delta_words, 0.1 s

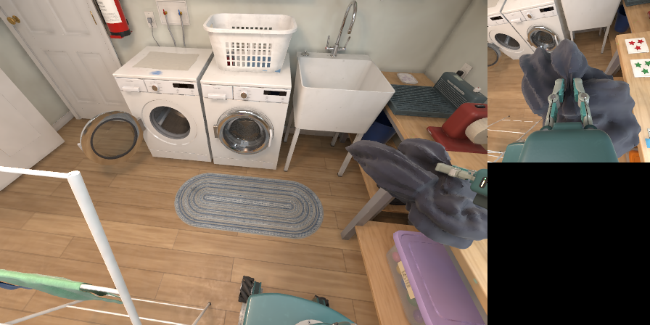R 416 313 263, -2 53 85, 99 13 -6, 14. Base. Head 14 48. Camera 1481, 0 74 67, 100 0 0

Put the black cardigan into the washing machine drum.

R right 0 close 5 B562512491
